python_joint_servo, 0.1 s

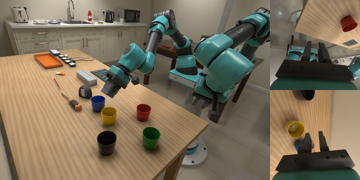R joints -14 62 67 -71 26 -24, 918 -60 165, 69 0 -72, 72 0 69, 24. L joints -3 52 58 2 90 29, 714 235 194, -34 -33 -88, 41 -89 18, 24. Camera 1240 378 489, -65 -58 -49, -70 70 9
right.servo_j([-0.249, 1.078, 1.178, -1.246, 0.449, -0.415])
right.gripper.move(0.024)
left.servo_j([-0.053, 0.900, 1.008, 0.029, 1.574, 0.502])
left.gripper.move(0.024)

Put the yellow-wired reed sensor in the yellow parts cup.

right.servo_j([-0.247, 1.076, 1.180, -1.263, 0.438, -0.399])
